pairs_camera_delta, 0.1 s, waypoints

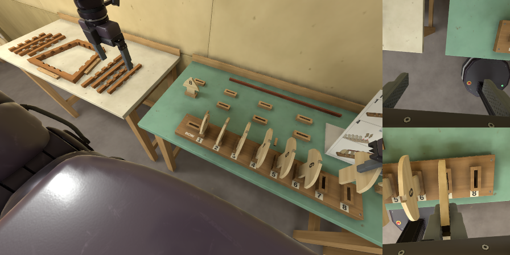R 498 120 432, 0 54 84, 88 39 -25, 9. L -259 -228 519, 0 54 84, 88 40 -25, 110. Base. Head 28 57. Camera 647, 0 -54 -84

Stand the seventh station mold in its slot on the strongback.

R: position x=+0 y=-4 z=+4 rotation rx=-0.2 ry=+0.0 rz=+0.0 grip=-9 | L: position x=+0 y=-4 z=+6 rotation rx=-0.2 ry=+0.1 rz=+0.0 | base forward=+2 left=+1 turn_left=+0.0
